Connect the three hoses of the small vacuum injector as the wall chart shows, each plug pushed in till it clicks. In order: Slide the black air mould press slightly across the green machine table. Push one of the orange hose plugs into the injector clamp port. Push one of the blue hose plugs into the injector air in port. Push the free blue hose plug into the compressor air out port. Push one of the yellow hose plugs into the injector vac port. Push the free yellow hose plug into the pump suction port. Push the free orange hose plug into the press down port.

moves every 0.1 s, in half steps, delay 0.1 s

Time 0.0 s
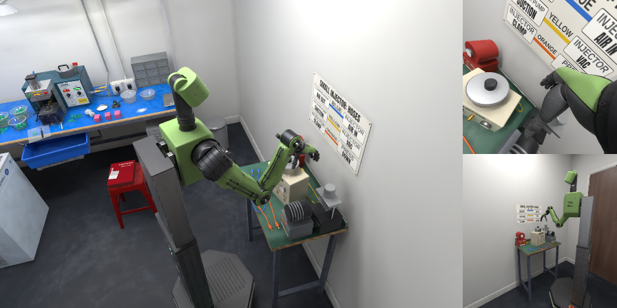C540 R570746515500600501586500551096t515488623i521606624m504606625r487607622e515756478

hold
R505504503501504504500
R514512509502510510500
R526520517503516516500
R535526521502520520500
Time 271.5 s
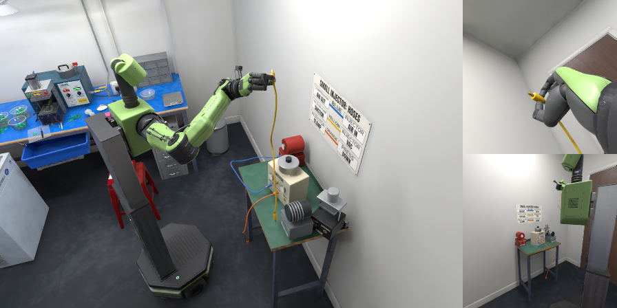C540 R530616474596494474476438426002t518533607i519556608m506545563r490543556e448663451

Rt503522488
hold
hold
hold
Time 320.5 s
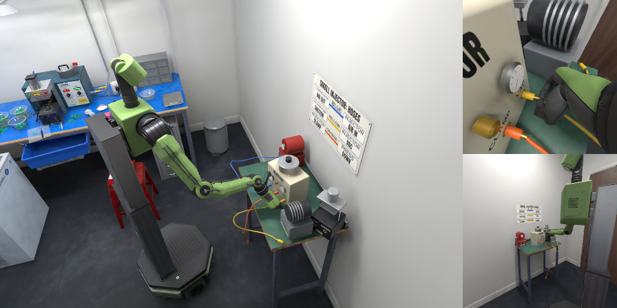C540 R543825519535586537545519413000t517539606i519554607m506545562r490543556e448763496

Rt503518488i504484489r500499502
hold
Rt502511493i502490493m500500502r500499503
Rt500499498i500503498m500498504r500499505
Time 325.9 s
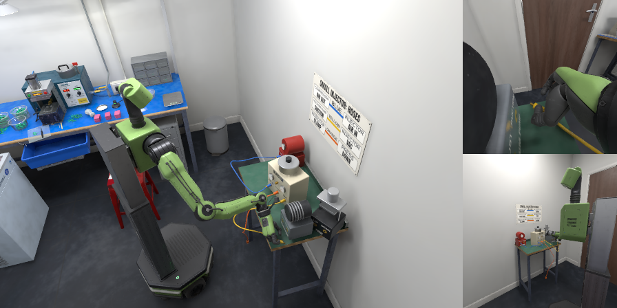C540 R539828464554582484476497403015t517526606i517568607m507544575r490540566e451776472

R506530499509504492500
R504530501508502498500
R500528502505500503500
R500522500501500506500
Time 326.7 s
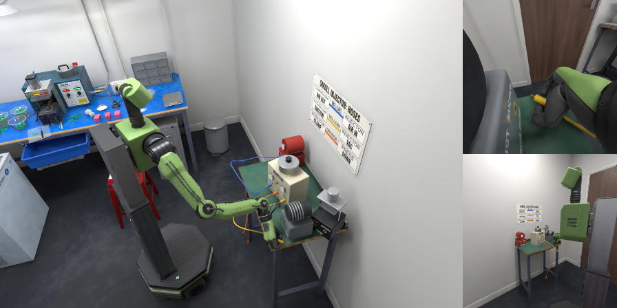C540 R540835464554583488474503403015t517526606i517568607m507544575r490540566e452778477

hold
hold
Rt500502500i500496501
Rt500502500i500496501
Rt500502500i500495500
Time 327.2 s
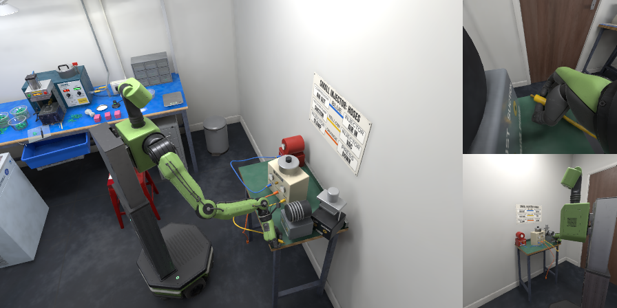C540 R540836464554583488474503403008t517530606i518562607m507544575r490540566e452778477

Rt500503500i500495500
Rt500500499i500499499
Rt501502498i501498498m500500498r500500499
Rt501505497i501496497m500500497r500500497
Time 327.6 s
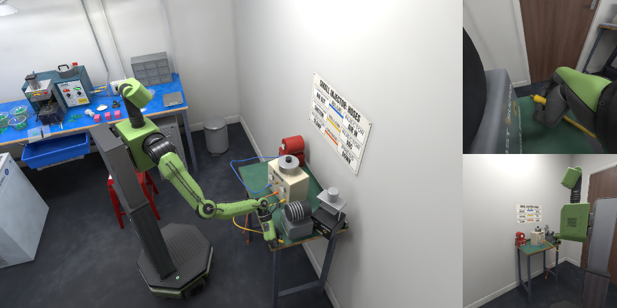C540 R540836464554583488474503403005t517531607i518559608m507544575r490540566e452778477

Ri501495498m500500497
Rt500506498i501494498m500500497r501500497
Rt500505498m500500497r501500497
Rm500500497
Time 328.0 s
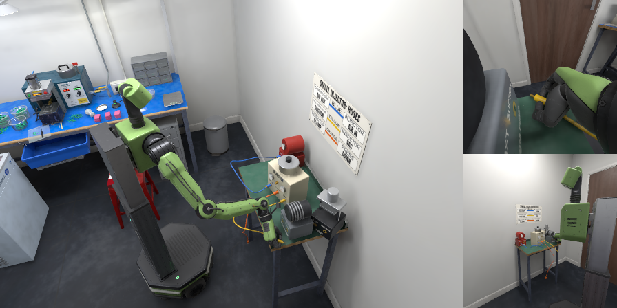C540 R540836464554584488474503403004t518533606i519559607m507544571r490540563e452778477

Rm500500497r500500497
hold
Rm500500497r500500497
hold
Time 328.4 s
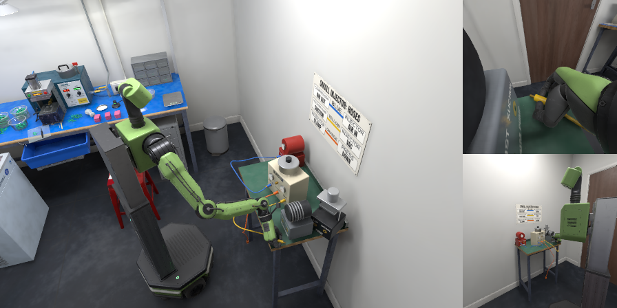C540 R540836464554583488474503403003t518534606i519559607m507544567r490540560e452778477

Rm500500497r500501497
hold
hold
Rm500501498r500501499
hold
hold
Rr500501499
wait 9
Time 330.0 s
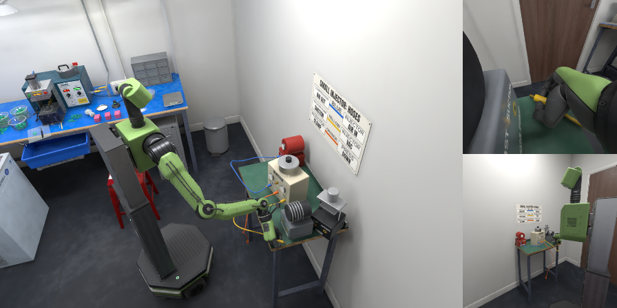C540 R540836464554583488474503403003t518534606i519559607m507545562r490543556e452778477

hold
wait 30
R500498498498494498500
R497490497494486499500t501509496i502488494m500499502r500500501
R497478495490478500500t502517491i503482488
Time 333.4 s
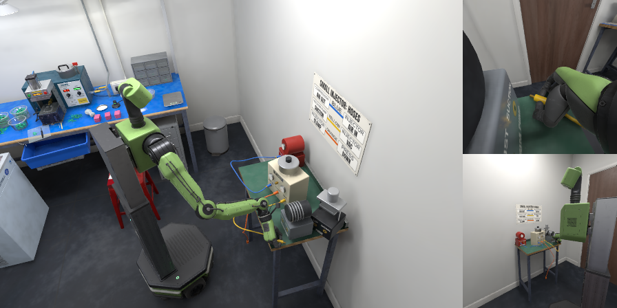C540 R540836464555583489476503403004t518534606i519559608m507545562r490543556e451778476

R496468499488474501500t502513493i503485490m500500501
R495468505486470501500t502508497i501490494m500501499r500500499
R496472511486470503500
R495478515489470504500
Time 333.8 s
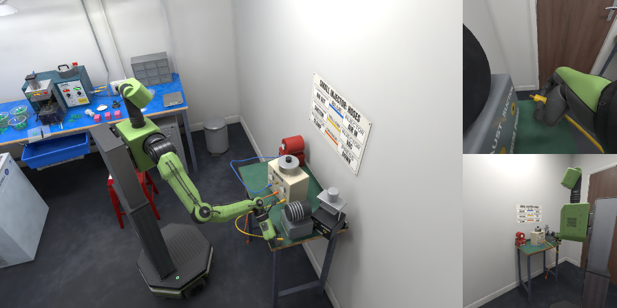C540 R540830464556582492494494400002t518534605i518558607m507545563r490543556e447774468

R494480520489470504500
R492482522487470507500
R492486522489470506500
R496490519491476506500
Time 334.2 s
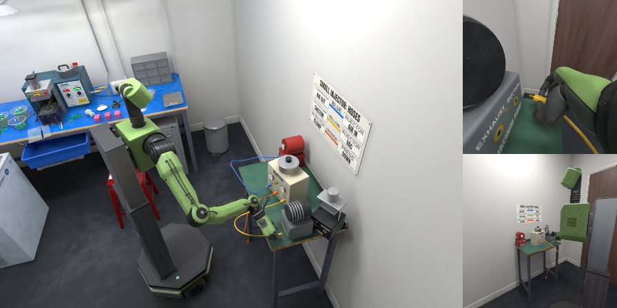C540 R538826468554584496516485402003t518534606i520558608m507545563r490543556e445769461

R497494515493484506500
R498498509497492503500
hold
R500502500500498500500
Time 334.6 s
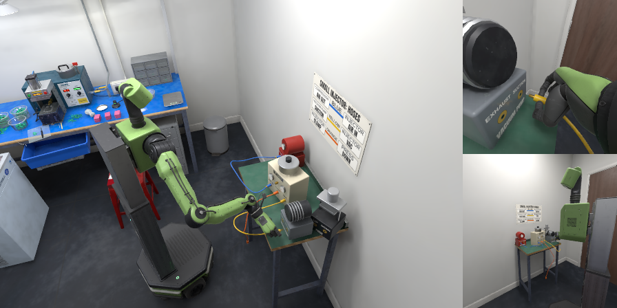C540 R537824471552586499529481406003t518534606i520558608m507545563r490543556e444767458

hold
hold
hold
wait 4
R504498501495502507500
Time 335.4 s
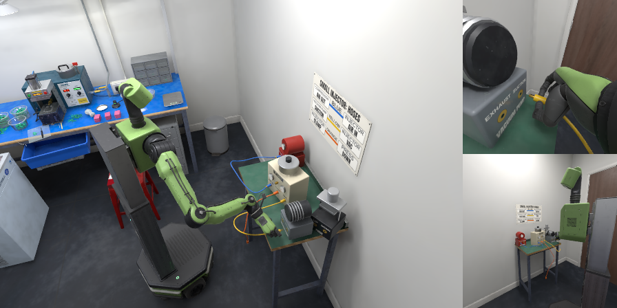C540 R537824471552586499530481407003t518534606i520558608m507545563r490543556e444766458

R509498502489502515500
R509498504488502519500
R509500504490502519500
R511502504
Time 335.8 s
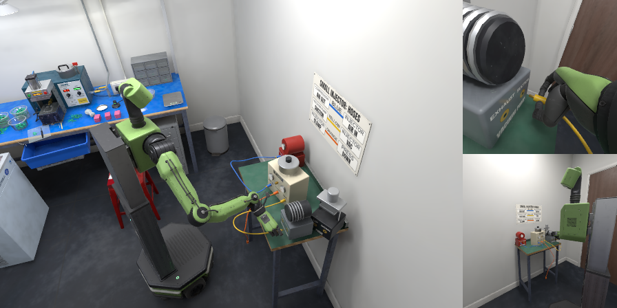C540 R538824472543590493531478408003t518534606i520558608m507545563r490543556e446770462

R513504503501500504500
hold
hold
hold
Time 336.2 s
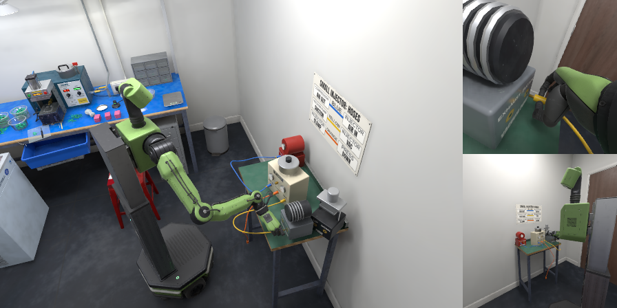C540 R540825472539592492531479408003t518534606i520558608m507545563r490543556e448772466

hold
hold
hold
hold
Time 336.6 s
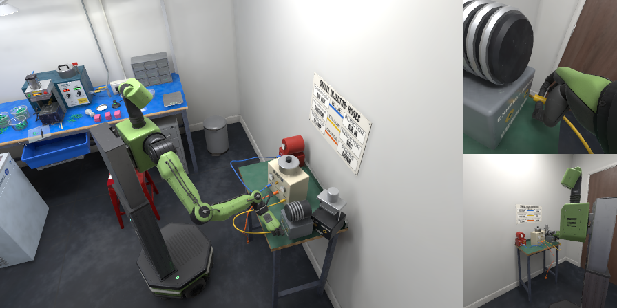C540 R540825472539592492531479408003t518534606i520558608m507545563r490543556e448772466

hold
hold
hold
Rt502509497i500489493
hold
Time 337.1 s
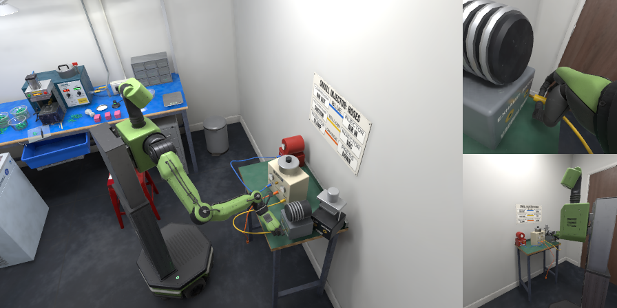C540 R540825472539592492531479408003t518534606i520558608m507545563r490543556e448772466

hold
hold
hold
hold
